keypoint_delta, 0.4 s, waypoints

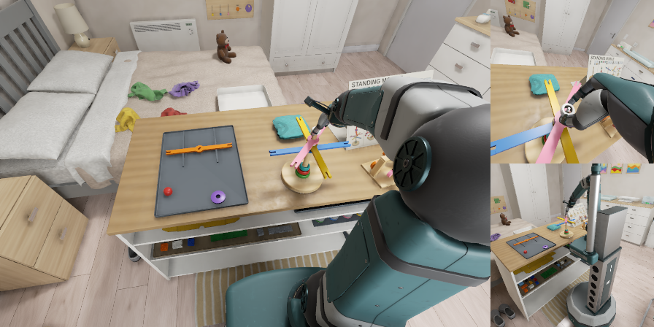R 236 477 550, -26 94 21, 59 -2 81, 14, tips 16 25 125, 15 65 126, 7 44 68. Base. Head -5 50. Camera 1525, 0 77 64, 100 0 0

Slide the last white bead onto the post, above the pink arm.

R500519500508500512491500489t501506499i501494499m500500501 B500500500 E500500
